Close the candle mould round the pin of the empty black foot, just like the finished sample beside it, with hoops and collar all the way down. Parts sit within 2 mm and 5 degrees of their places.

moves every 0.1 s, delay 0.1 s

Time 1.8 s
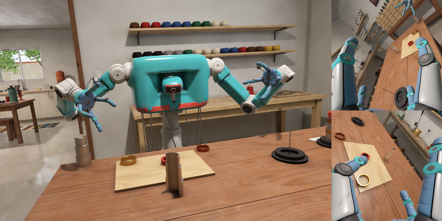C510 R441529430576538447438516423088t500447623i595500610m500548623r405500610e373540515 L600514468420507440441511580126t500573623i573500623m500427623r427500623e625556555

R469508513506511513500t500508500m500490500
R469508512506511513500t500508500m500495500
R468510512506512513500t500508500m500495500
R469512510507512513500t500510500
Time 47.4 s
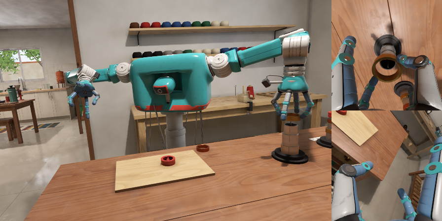C510 R415526460517559421402499478069t500458623i596500609m500541623r406500611e361500560 L603542417496600499430498572052t500532623i576500622m500467623r424500622e640478481

hold
hold
L499507502499500499500
L499514503
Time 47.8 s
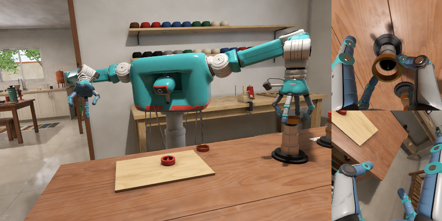C510 R415526460517559421402499478069t500458623i596500609m500541623r406500611e361499560 L603543417497600499430499572052t500532623i576500622m500467623r424500622e640478481

L499519502
L500519501500500499500
L500516501
L500512500
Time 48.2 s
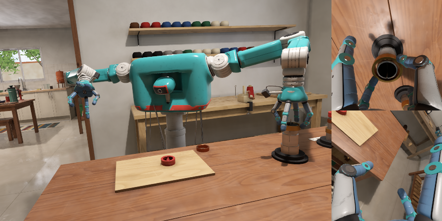C510 R415526460517559421402499478069t500458623i596500609m500541623r406500611e361500560 L603550418498600498430500572052t500532623i576500622m500467623r424500622e640481479

L500508500
L500508501
L500511501
L500515501
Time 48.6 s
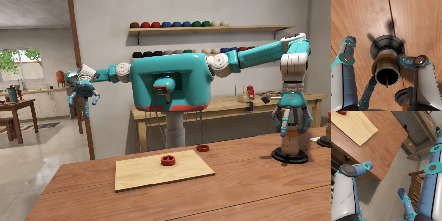C510 R415526460517559421402499478069t500458623i596500609m500541623r406500611e361499560 L603554418498600498430500572052t500532623i576500622m500467623r424500622e640482479

L500517501
L500518500
L500515500
L500511501
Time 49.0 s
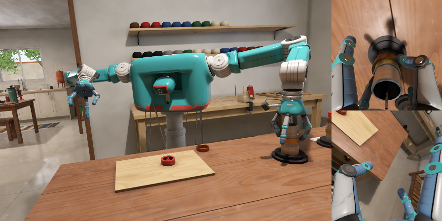C510 R415526460517559421402499478069t500458623i596500609m500541623r406500611e361499560 L603560418498600498430500572052t500532623i576500622m500467623r424500622e640485478

L500506501
hold
hold
Lt500491498m500513497
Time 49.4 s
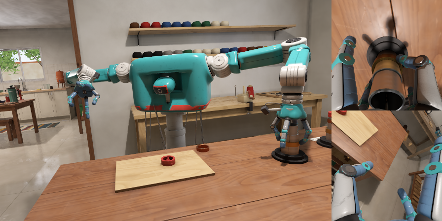C510 R415526460517559421402499478069t500458623i596500609m500541623r406500611e361499560 L603562418498600498430500572052t500532623i576500622m500467623r424500622e640486477

Lt500497499m500504499
Lt500501500m500499500
Lt500502500m500498500
Lt500503500m500497500
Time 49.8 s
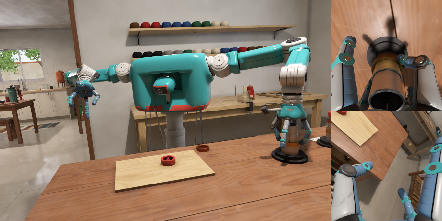C510 R415526460517559421402499478069t500458623i596500609m500541623r406500611e361500560 L603562418498600498430500572055t500534623i576500622m500465623r424500622e640486477

Lt500504500m500496500
Lt500507500i510500495m500494500r490500495
Li514500492r486500492
Li514500491r486500491
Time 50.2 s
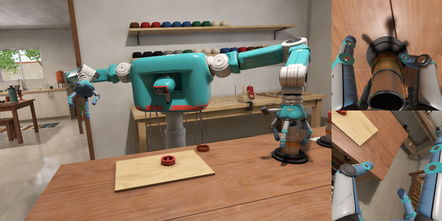C510 R415526460517559421402499478069t500458623i596500609m500541623r406500611e361500560 L603563418498600498430500572064t500539623i580500620m500461623r420500620e640486477

Li510500492r490500492
L500500501i507500495r493500495
L500494501500499500500i506500495r494500495
L500485500500497500500
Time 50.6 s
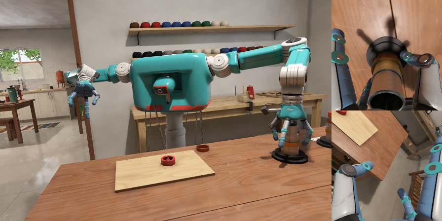C510 R415526460517559421402499478069t500458623i596500609m500541623r406500611e361500560 L603562418498600498430500572069t500541623i593500611m500459623r407500611e640486477

L498473501499493500500
L493465504499490500500
L480467509500488501500i501500499r499500499
L468476514500487501500
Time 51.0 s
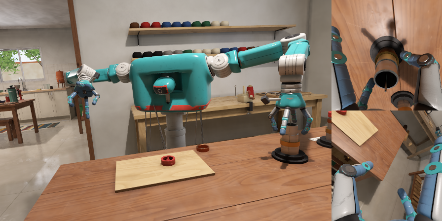C510 R415526460517559421402499478069t500458623i596500609m500541623r406500611e361499560 L602551418499600497424501565069t500541623i595500609m500459623r405500609e640481479

L459491517500487500500
L454506519500487500500
L453514520500486500500
L454515520500486500500
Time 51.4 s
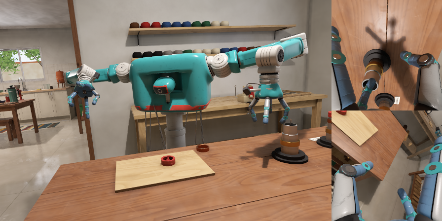C510 R415526460517559421402499478069t500458623i596500609m500541623r406500611e361500560 L585546425499600496413500549070t500541623i596500608m500458623r404500608e638483476

L454516519500486500500
L453516520500486500500
L453515519499486501500e475528471
L454515519499486501500e470526471
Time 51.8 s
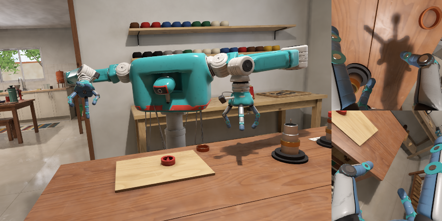C510 R415526460517559421402499478069t500458623i596500609m500541623r406500611e361500560 L564552434500600496404501529070t500541623i596500608m500458623r404500608e631495464

L454516520500486500500
L454517520500487500500
L458518518500488500500
L465518515499489500500
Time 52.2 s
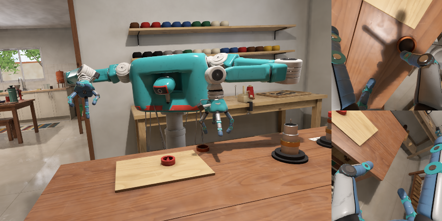C510 R415526460517559421402499478069t500458623i596500609m500541623r406500611e361500560 L541560444500600495400500507070t500541623i596500608m500458623r404500608e612511450

L477518511499492500500
L488516506500495500500
L496510502
L499504501
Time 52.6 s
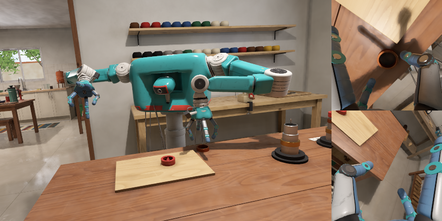C510 R415526460517559421402499478069t500458623i596500609m500541623r406500611e361500560 L533566447501600495400501497070t500541623i596500608m500458623r404500608e605517447

hold
hold
L501507500
L501513500
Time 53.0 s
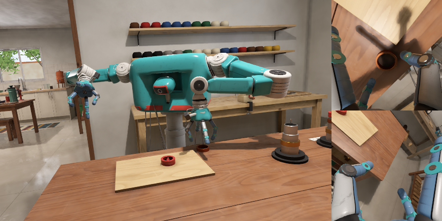C510 R415526460517559421402499478069t500458623i596500609m500541623r406500611e361499560 L532567447501600495400501497070t500541623i596500608m500458623r404500608e605517448

L500516500
L499517499
L500515500
L500512500
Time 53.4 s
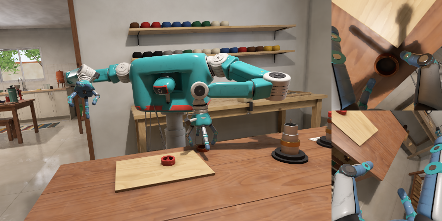C510 R415526460517559421402499478069t500458623i596500609m500541623r406500611e361500560 L532572447501600495400501497070t500541623i596500608m500458623r404500608e605520449

hold
hold
L501501501
hold
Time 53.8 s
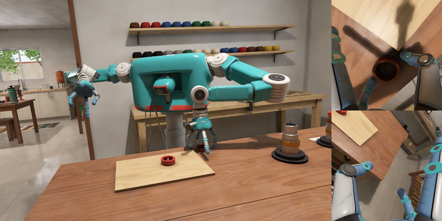C510 R415526460517559421402499478069t500458623i596500609m500541623r406500611e361500560 L532575447501600495400501497070t500541623i596500608m500458623r404500608e605521449

hold
L501500500
hold
L501500501
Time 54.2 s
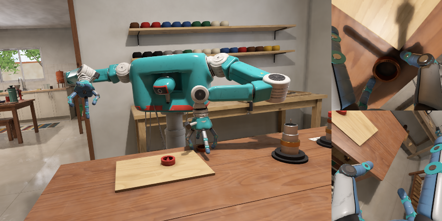C510 R415526460517559421402499478069t500458623i596500609m500541623r406500611e361500560 L533575447501600495400501497070t500541623i596500608m500458623r404500608e605521449

hold
hold
hold
Lt500495500m500505500
hold
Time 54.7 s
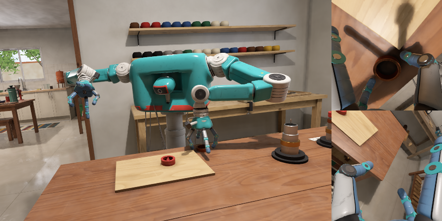C510 R415526460517559421402499478069t500458623i596500609m500541623r406500611e361500560 L533575447501600495400501497070t500541623i596500608m500458623r404500608e605521449

Lm500505500
Lt500495500m500505500
Lm500505500
Lt500495500m500505500
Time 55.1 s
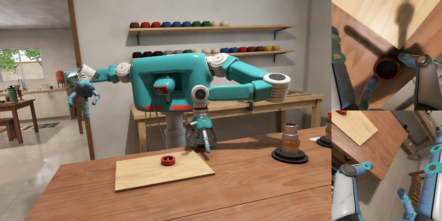C510 R415526460517559421402499478069t500458623i596500609m500541623r406500611e361500560 L533575447501600495400501497058t500535623i596500608m500464623r404500608e605521449

Lt500496500m500505500
Lt500496500m500505500
Lt500496500m500505500
Lt500499500m500503499
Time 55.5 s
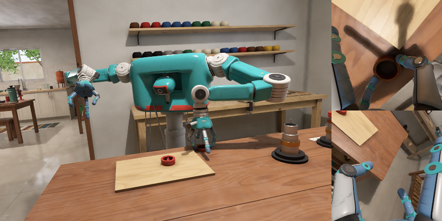C510 R415526460517559421402499478069t500458623i596500609m500541623r406500611e361500560 L533575447501600495400501497048t500531623i596500608m500469624r404500608e605521449

Lt500495498i498500502m500509497r502500502
Lt500490497i495500504m500515495r505500504
L500499500t500488496m500517494
L500496500t500488496i495500504m500517494r505500504
L500491500t500488496i495500504r505500504
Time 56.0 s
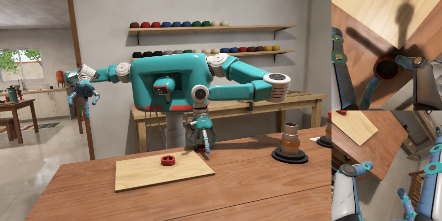C510 R415526460517559421402499478069t500458623i596500609m500541623r406500611e361500560 L533574447501600495400501497046t500530623i592500612m500470623r408500612e605521449

L500486501i495500504r505500504
L501484501i494500504r506500504
L501486500i494500504r506500504
L500491500i494500504r506500504
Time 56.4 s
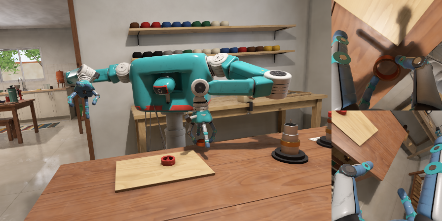C510 R415526460517559421402499478069t500458623i596500609m500541623r406500611e361500560 L533567447501600495400501497046t500530623i586500617m500470623r414500617e605517448

L500496501i494500503r506500503
Li494500503r506500503
hold
Li495500502r505500502
L504499499
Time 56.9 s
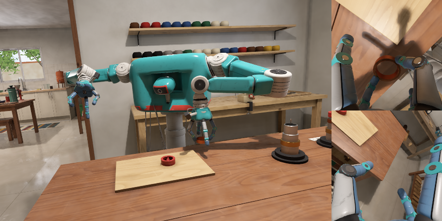C510 R415526460517559421402499478069t500458623i596500609m500541623r406500611e361500560 L533566447501600495400501497046t500530623i579500620m500470623r421500620e605517448

L510495497
L518489494
L527483489
L535479486
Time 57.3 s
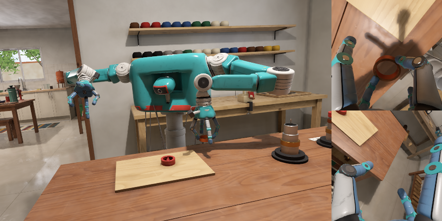C510 R415526460517559421402499478069t500458623i596500609m500541623r406500611e361500560 L537563445501600495400501497046t500530623i576500621m500470623r424500621e609513449

L540476485
L542474484
L543474483
L544477483
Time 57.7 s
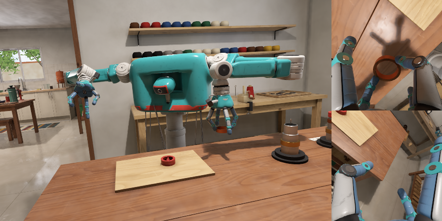C510 R415526460517559421402499478069t500458623i596500609m500541623r406500611e361500560 L556551437501600495400501497046t500530623i575500621m500470623r425500621e628497460

L545479483500500501500
L546482482
L547485482
L547488481
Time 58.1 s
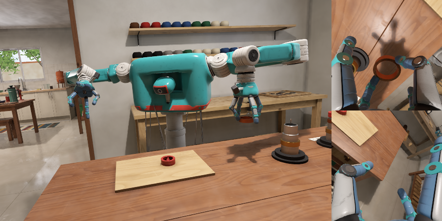C510 R415526460517559421402499478069t500458623i596500609m500541623r406500611e361500560 L573543430500600495400499497046t500530623i575500621m500470623r425500621e636487470

L548490481
L546495482
L542502483
L532510487
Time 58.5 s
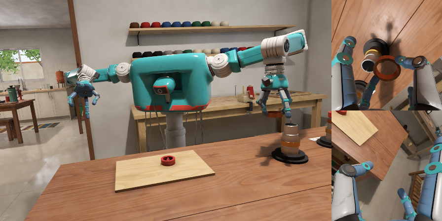C510 R415526460517559421402499478069t500458623i596500609m500541623r406500611e361500560 L596538420500600495400500497046t500530623i575500621m500470623r425500621e640477481

L517515494
L507514499
hold
hold
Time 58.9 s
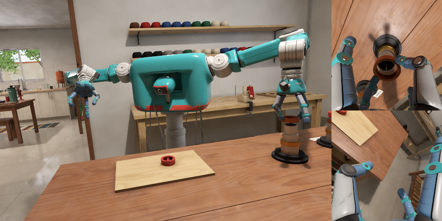C510 R415526460517559421402499478069t500458623i596500609m500541623r406500611e361500560 L603543418500600495400500497046t500530623i575500621m500470623r425500621e640477481

hold
L500505500
L501509500501500499500
L501510500
